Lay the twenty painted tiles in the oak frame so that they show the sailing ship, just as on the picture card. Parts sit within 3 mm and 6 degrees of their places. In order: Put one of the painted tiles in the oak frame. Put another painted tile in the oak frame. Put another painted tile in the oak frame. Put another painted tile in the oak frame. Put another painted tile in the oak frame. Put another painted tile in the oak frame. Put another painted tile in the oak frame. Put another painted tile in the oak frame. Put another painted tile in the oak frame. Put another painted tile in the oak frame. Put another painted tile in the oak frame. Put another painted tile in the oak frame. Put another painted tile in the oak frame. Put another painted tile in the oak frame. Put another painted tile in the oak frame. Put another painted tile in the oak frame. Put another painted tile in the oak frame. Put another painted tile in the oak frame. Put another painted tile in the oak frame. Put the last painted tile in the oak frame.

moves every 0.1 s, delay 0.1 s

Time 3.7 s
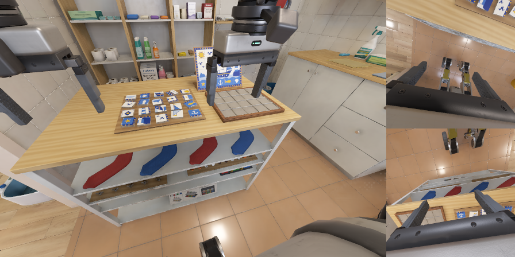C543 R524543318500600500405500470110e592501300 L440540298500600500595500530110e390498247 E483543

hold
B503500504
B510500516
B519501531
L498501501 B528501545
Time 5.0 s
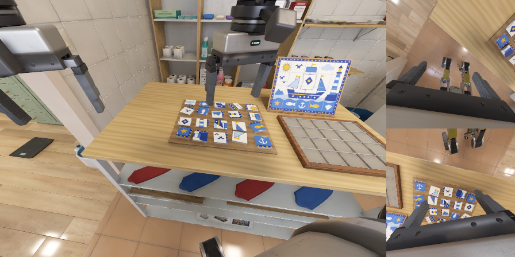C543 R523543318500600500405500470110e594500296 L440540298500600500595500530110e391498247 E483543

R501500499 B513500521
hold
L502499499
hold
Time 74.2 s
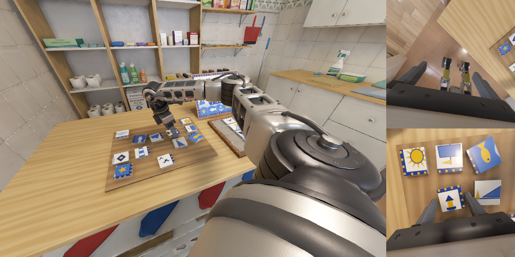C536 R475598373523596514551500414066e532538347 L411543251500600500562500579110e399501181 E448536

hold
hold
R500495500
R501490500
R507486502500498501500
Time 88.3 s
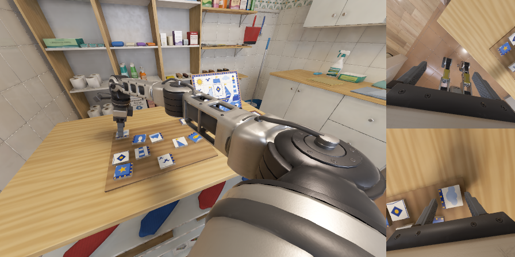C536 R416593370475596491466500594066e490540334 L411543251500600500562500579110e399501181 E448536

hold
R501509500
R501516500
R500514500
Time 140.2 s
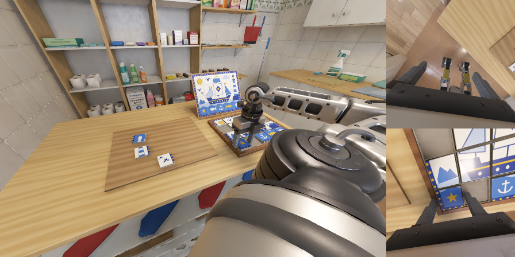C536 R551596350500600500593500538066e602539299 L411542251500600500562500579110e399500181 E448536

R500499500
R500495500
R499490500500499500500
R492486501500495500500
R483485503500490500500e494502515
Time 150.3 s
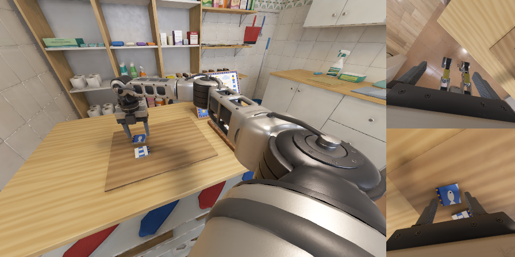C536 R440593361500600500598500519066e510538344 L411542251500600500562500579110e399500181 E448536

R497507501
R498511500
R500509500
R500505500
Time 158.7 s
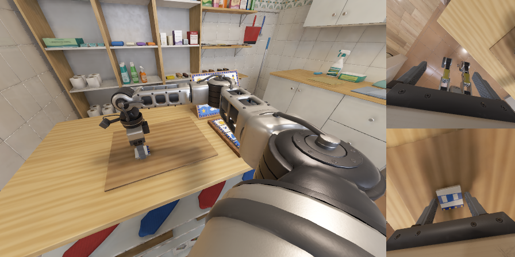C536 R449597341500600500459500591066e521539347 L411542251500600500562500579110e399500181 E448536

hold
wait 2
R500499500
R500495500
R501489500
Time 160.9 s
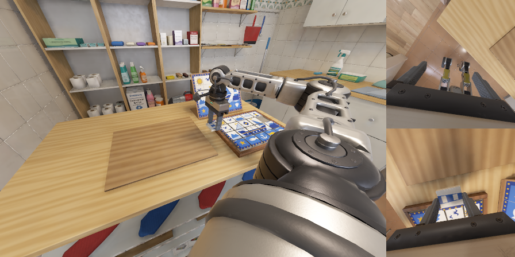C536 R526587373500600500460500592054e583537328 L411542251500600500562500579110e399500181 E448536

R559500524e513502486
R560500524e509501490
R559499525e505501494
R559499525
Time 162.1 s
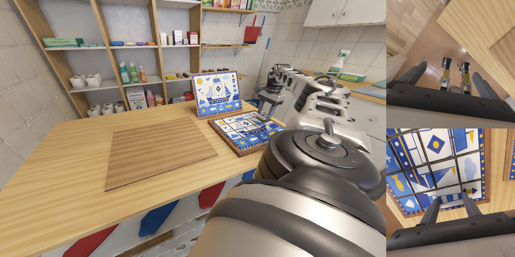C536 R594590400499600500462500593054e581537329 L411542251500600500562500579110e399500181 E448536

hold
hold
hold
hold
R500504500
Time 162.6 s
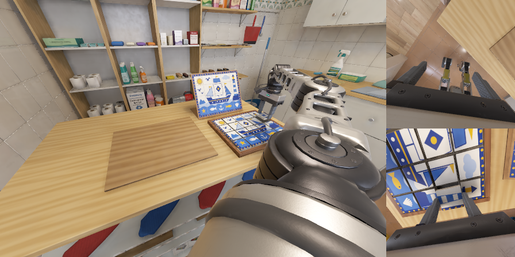C536 R595590401500600500462500593054e580537330 L411542251500600500562500579110e399500181 E448536

R500508499
R500509499
R500507500
R500504500
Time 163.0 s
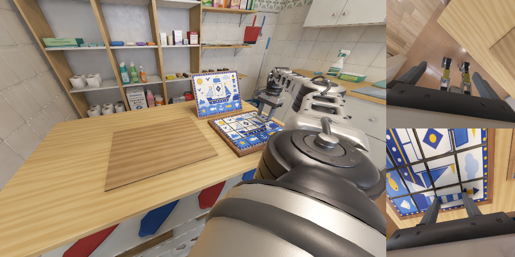C536 R595594400500600500462500593054e580537330 L411542251500600500562500579110e399500181 E448536

R499502500500500500510
R500501500500500500507
hold
hold
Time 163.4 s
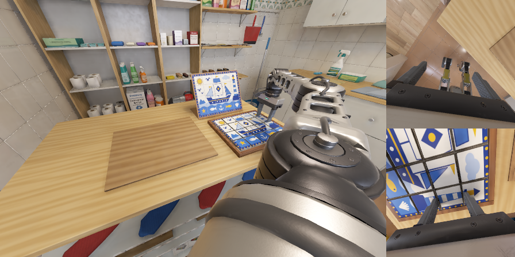C536 R595595401500600500462500593061e580538330 L411542251500600500562500579110e399500181 E448536

R500499500
R500495500
R500490499500501500505
R499485498500505501500
R497480495499511501500
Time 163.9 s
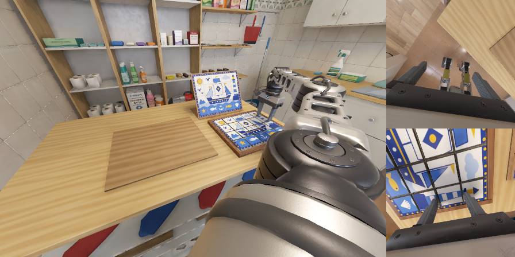C536 R595592400500600500463500593066e580537330 L411542251500600500562500579110e399500181 E448536

R495471491499518503500
R494461489499524504500
R493450486499531505500e507500494
R491445485500535506500e505502496
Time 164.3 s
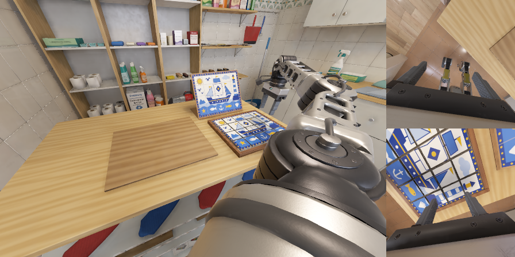C536 R593579397496600500488500599066e583536327 L411542251500600500562500579110e399500181 E448536

R493454487501529505500e503499497
R495466490500521504500e504491495 Le500499500
R496472493500518503500e506484493 Le500499499
R496473493501517503500e507483492
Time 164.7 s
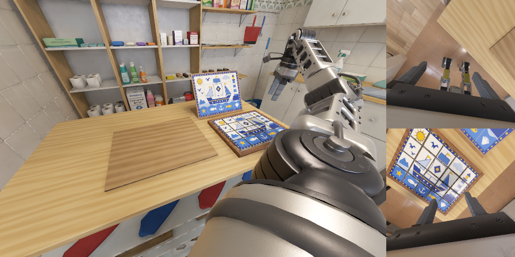C536 R590559391489599504531500595066e586535325 L411542251500600500562500579110e399500181 E448536

R495468492501520503500e507480488
R494462491502524503500e507477488
R494464492502521503500e504480490
R496474493502516503500e504485491
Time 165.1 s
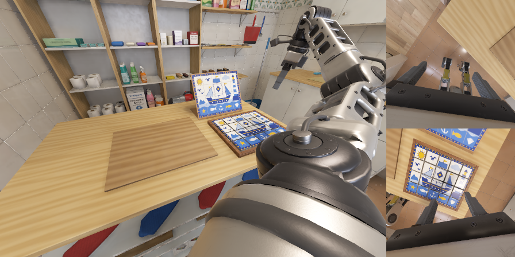C536 R588545388487599510559500581066e589526320 L411542251500600500562500579110e399500181 E448536

R498486496501510502500e503491494
R500495499e501495497
Re500498499
hold
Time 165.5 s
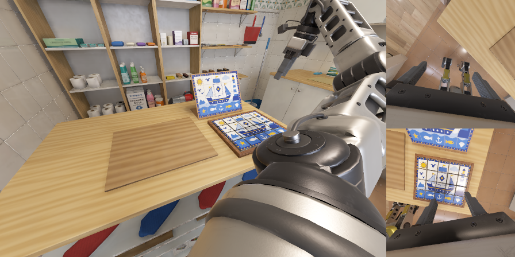C536 R587537386486598514571500570066e590522317 L411542251500600500562500579110e399500181 E448536

R500500500
hold
hold
hold
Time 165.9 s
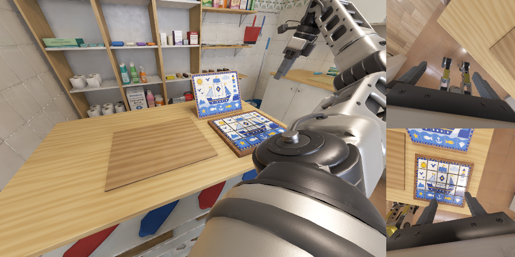C536 R587537386486598514571500570066e590522317 L411542251500600500562500579110e399500181 E448536

hold
hold
hold
hold
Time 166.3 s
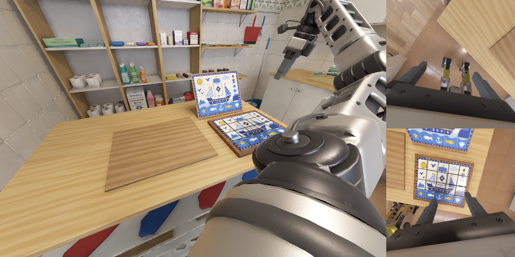C536 R587537386486598514571500570066e590522317 L411542251500600500562500579110e399500181 E448536

done
